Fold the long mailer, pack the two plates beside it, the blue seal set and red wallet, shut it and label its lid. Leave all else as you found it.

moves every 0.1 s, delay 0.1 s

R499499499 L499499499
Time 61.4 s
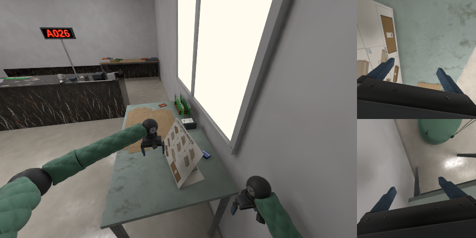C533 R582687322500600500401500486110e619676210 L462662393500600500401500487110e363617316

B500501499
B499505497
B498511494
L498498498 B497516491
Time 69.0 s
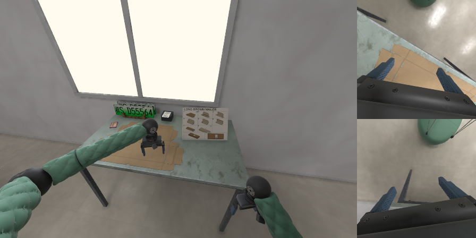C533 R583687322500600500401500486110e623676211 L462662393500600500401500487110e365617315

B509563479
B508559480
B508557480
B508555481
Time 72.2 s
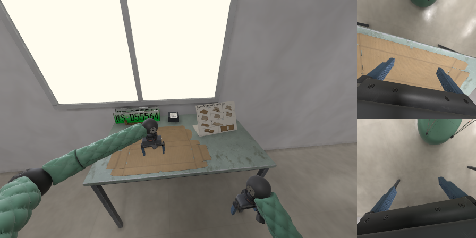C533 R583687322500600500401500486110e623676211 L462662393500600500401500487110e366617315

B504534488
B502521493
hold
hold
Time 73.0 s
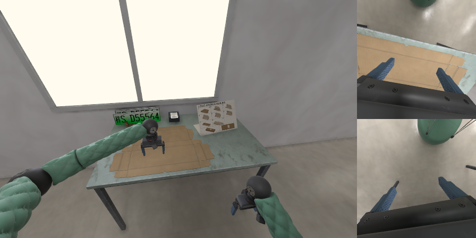C533 R582687322500600500401500486110e618676210 L461662393500600500401500487110e361617316

L497479499
L499464499
L501470498
L502487498
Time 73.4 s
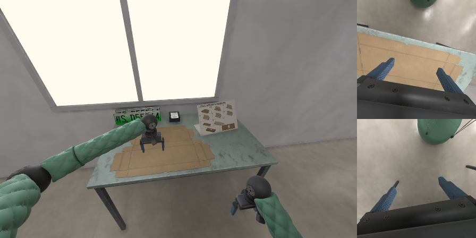C533 R583687322500600500401500486110e620676210 L462653393500600500401500486110e363615317

hold
hold
hold
hold
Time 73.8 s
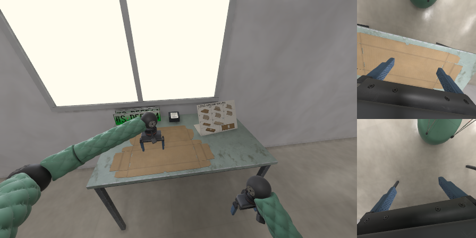C533 R582687322500600500401500486110e619676210 L462652393500600500401500487110e362614318

L498499498
L497498497
hold
hold
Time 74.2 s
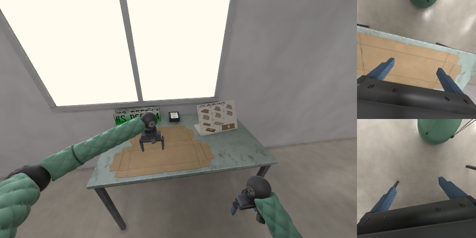C533 R582687322500600500401500486110e619676210 L461652393500600500401500487110e362614317

hold
R500500499 L500500499
R500503499e500506506 L500503499e502504502
R500509499e500513506 L499509499e502510502
R499517499e499521506 L499516498e502518502
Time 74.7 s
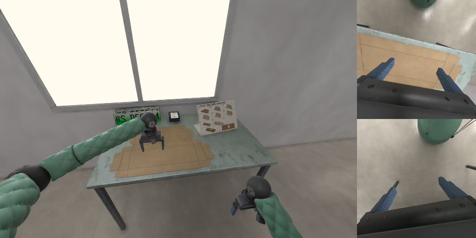C533 R583687322500600500401500486110e619675210 L462652393500600500401500487110e362613318

R499522499e499523505 L499521499e502522501
R499526499e499523503 L499527499e503525500
R500524499e499522503 L499525499e503524500
R500519499e499522505 L500520498e502521501
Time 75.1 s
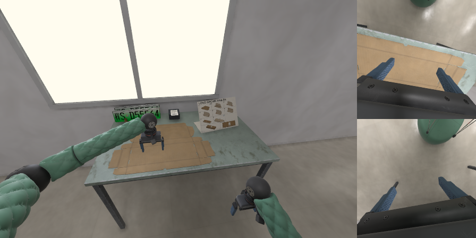C533 R582689322500600500401500486110e619675209 L461654393500600500401500487110e362613317

R499518499e500522506 L500517499e502520502
R499520498e500523506 L500519499e502522502
R499521499e500524505 L499520499e502523502
R500520499e499524506 L499520499e502522501
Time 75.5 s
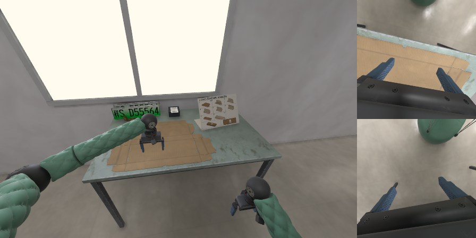C533 R582688322500600500401500486110e619675209 L462653393500600500401500487110e362613318

R500520499e499524506 L499520499e502523501
R500521499e499524505 L500521499e502523501
R499521499e500524505 L500521498e502523501
R499520499e500523505 L499521499e502522501
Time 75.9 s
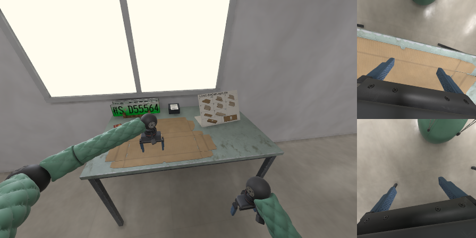C533 R583688322500600500401500486110e619675209 L461653393500600500401500487110e362613318

R499519499e500523506 L499519499e502522501
R500518499e499523506 L499517499e502521502
R500515499e499524508 L500514499e502520503
R500508499e500517508 L500508499e502513502
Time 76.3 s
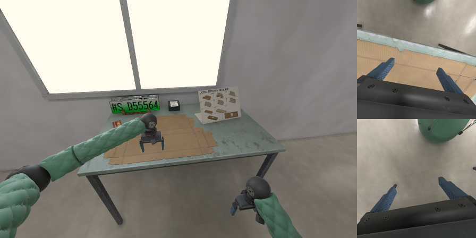C533 R583688322500600500401500486110e619675209 L461653393500600500401500487110e362613318

hold
hold
L499499498
hold
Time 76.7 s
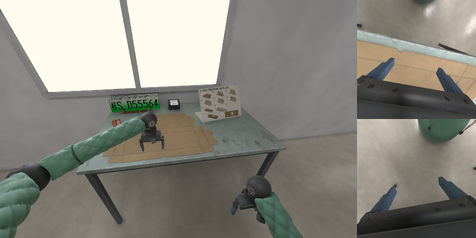C533 R583686322500600500401500486110e619676210 L462651393500600500401500487110e362613318

hold
hold
R498499500
R497499501
R496499502
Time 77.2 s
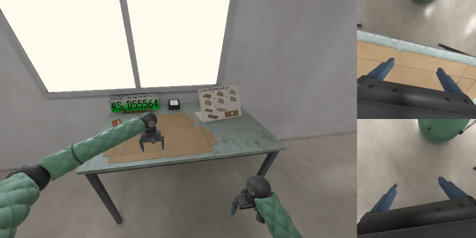C533 R582687322500600500401500486110e619676210 L461651393500600500401500487110e362613318

R494498504501499501500
R492498506501498502500e500503512
R491498508501498502500e501503515
R489498509501499502500e501503517
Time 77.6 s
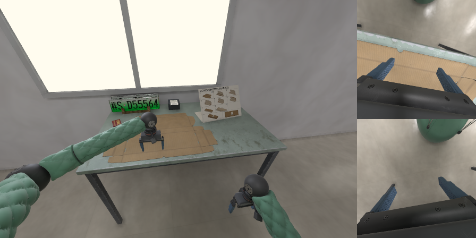C533 R580686325498600500401498485110e619677213 L461651393500600500401500487110e362613318

R487497510501498502500e499504519
R485497511501498503500e499504520
R484496513501498503500e499504522
R482496514502497503500e499504524
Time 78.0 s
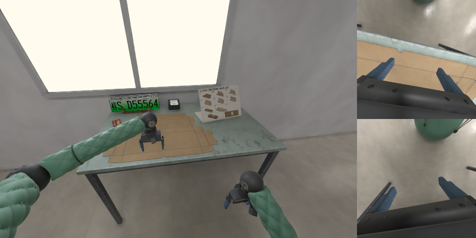C533 R574686329495600502402495482110e619678218 L461651393500600500401500487110e362613318

R481495516502497503500e499504526
R480495515502497503500e499504527
R478494517502497504500e498503529
R476494517501496504500e498503531
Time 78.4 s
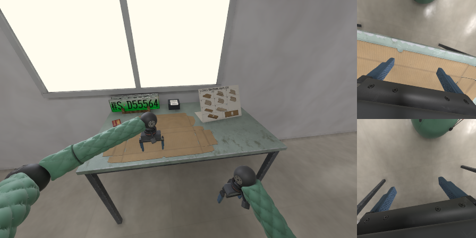C533 R567684336491599504403492478110e619679227 L461651393500600500401500487110e362613318

R476492518501496504500e498502532
R475491518502496504500e498501533
R474491518502496504500e498500534
R473491519502495504500e497499537
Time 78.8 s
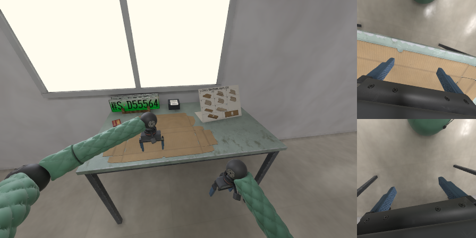C533 R557682344485599505405487472110e619680238 L461651393500600500401500487110e362613318

R471489519501495504500e497499539
R471488519501495504500e497497540
R471488518501495503500e498496540
R470488518502495503500e498494541
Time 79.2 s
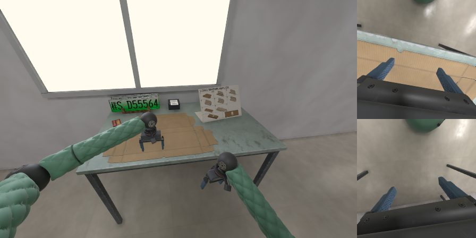C533 R545678352480598505408483465110e619679252 L462651393500600500401500487110e362613317

R470487518501495503500e497493541
R472486518501495503500e497492541
R471485517501495503500e498490543
R472486516501495503500e497488543
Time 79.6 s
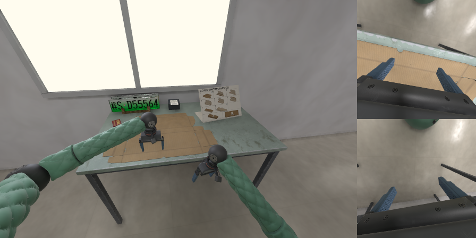C533 R533673360476597505411480459110e619676268 L462651392500600500401500487110e362613317

R473485516500495502500e497487542
R473485515500495502500e497485542
R474485515500496501500e498483542
R475485514500496501500e499481542
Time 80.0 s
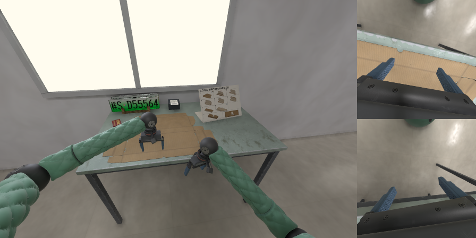C533 R522668366473596503415478452110e618671284 L462651392500600500401500487110e362613317

R477485514500496501500e499480541
R479485513500496500500e498479540
R480484513500496500500e498476540
R481485513500497499500e499474539
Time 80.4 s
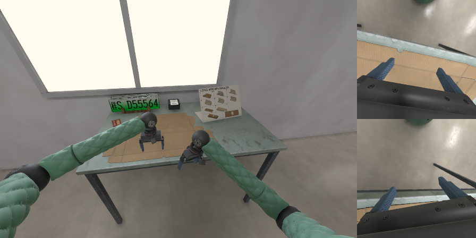C533 R513662372473596501418478448110e619662300 L462651392500600500401500487110e362613317

R483486513499498499500e499473538
R485486513499498499500e498473536
R487486513499498499500e499471535
R489486513499498498500e499469534
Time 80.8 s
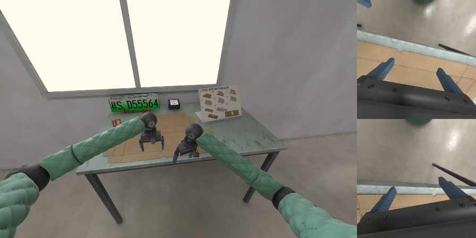C533 R506657378475597499419478445110e619651315 L462651392500600500401500487110e362613317

R491487512499499497500e499469532
R492486513500500497500e499468531
R494486513500500497500e500467530
R496487513499501497500e500467527
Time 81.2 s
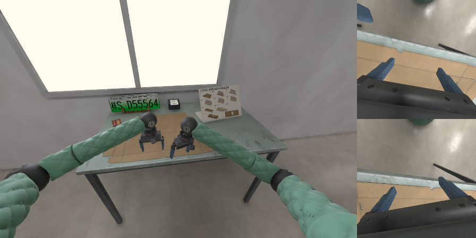C533 R502652384479598498419481445110e620638328 L462651392500600500401500487110e362613316

R498487514499501497500e500466525
R500486515499502497500e500465524
R502486515499502497500e501465522
R503486514499503497500e500466520
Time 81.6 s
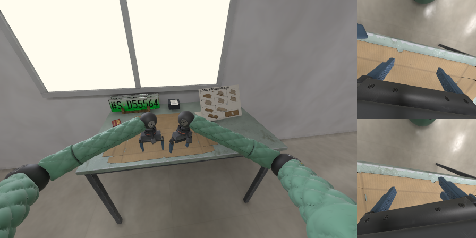C533 R502647390483599497417484447110e622624338 L462651392500600500401500487110e362613316

R504486515500503497500e499466519
R506486515500504497500e500466517
R507486515500504497500e500467516
R509485516500504497500e500465515
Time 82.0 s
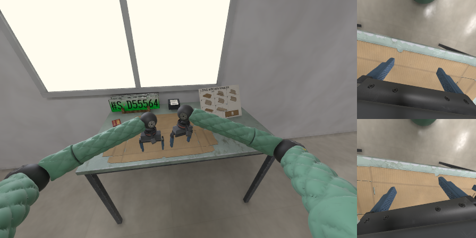C533 R504642396488599497414488451110e624609345 L462651391500600500401500487110e362613316

R510485516499504497500e500467513
R510485515499505497500e499470511
R510485514500505497500e498472510
R512485515500505497500e499471509
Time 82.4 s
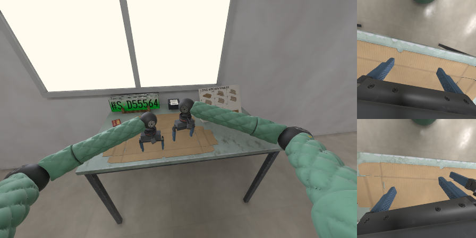C533 R508637403492600497410491457110e625594350 L462651391500600500401500487110e362613316

R512484515500505498500e499472508
R513484514501506498500e501472506
R513484513501506498500e499474506
R513484513500505498500e499476505
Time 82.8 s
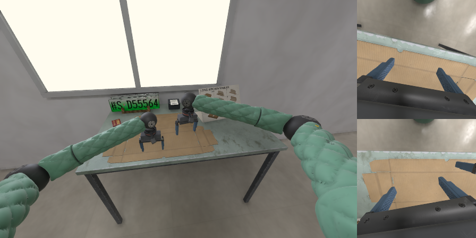C533 R513631410495600498407495464110e628582352 L462651391500600500401500487110e362613316

R512485512500505498500e497479505
R513484513501505498500e498478504
R512485511501505499500e499480503
R512486510500505499500e498482503
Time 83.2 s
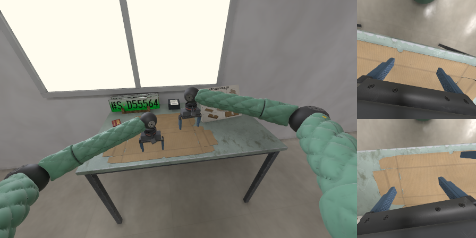C533 R519626415498600498404497470110e629571352 L462652391500600500401500487110e362613316

R512486510500505499500e496482504
R511486509501505499500e497482503
R511487508501505499500e496486503
R510487507501504499500e496488503 Le504498503
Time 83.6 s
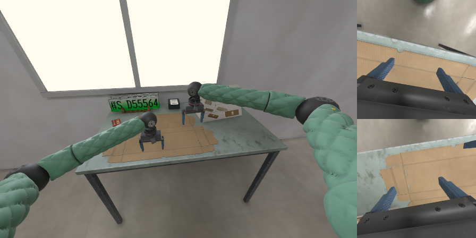C533 R524620420499600499403499478110e631562352 L462651391500600500401500487110e361613316

R509489506500503499500e496489503
R508491505500503499500e495493503
R507490505501503500500e495492503
R506492504501503500500e495492503
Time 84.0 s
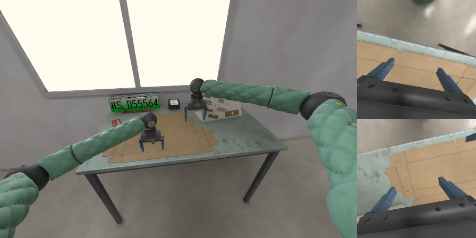C533 R528616423500600499402500483110e632556351 L462651391500600500401500487110e361613316

R505492503e495495503
R504493502500502500500e495498503
R503495501e495499503
R502496501500501499500
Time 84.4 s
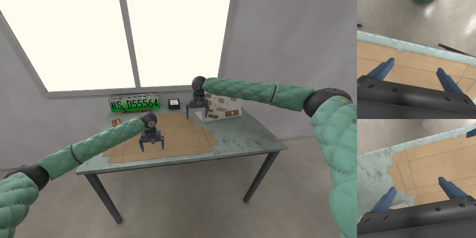C533 R530614425499600500401499486110e634553351 L462651391500600500401500487110e361612316

R500497500
hold
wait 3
R499497498
R498496497
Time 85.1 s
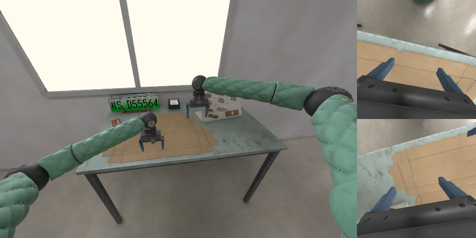C533 R531613425500600500401500486110e633551351 L462651391500600500401500487110e361612316

hold
hold
hold
R500518499500500500471 L483491504
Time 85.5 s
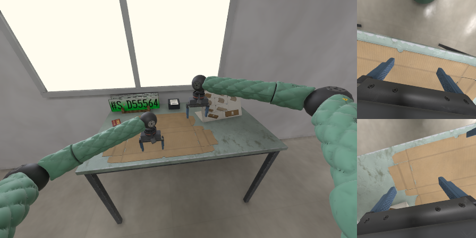C533 R530613425500600500401500486110e633551351 L462651391500600500401500487110e361612316

R500537499500500500460 L466483509500500500460
R499549498500501500460e491524506 L455482514500500500460
R498546499501501500460e493521504 L456488515500500500460
R499546498501500500460e491523505 L456491516500500500460
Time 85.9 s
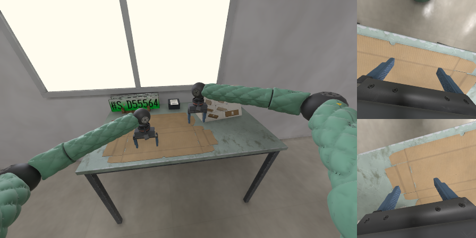C533 R530626425500600499401500487076e633557351 L451647395500600500401500487106e355609313

R500545498501500500460e492524504 L456493517500500500460
R500527499501500500463 L456495518501500500460
L457494519501500500460
L456496518500500500460
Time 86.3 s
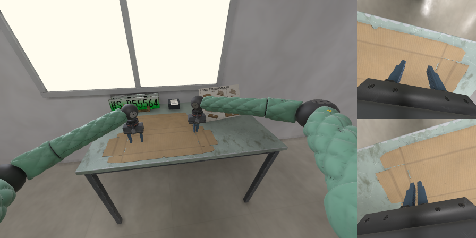C533 R531643425500600500401500487000e632564351 L433644402500600500401500487045e349604309

L459497516500500500474
L474499509
R500499499 L489499503
hold
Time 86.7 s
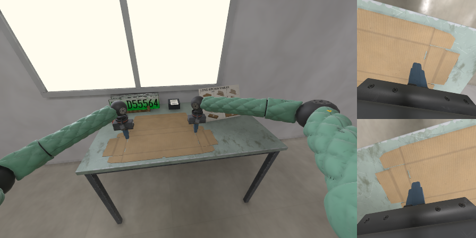C533 R531643425500600501401500487000e633564351 L417643409500600500401500487000e345602306

hold
L501498499
hold
L501498499
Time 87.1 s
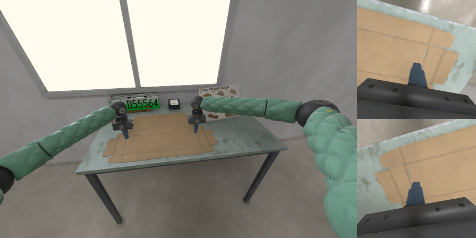C533 R531643425500600501401500487000e632564351 L417643409500600500401500487000e345602306

L502498499
R501498499 L502498499
hold
hold
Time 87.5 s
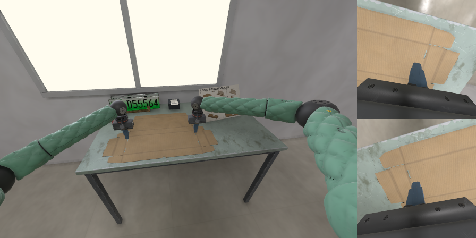C533 R531643425500600501401500487000e633564351 L418643409500600500401500487000e345602306

hold
R499516503 L499516502
R498534508499499501500 L499534506
R498546510e480525510 L498545508500499500500e513517505
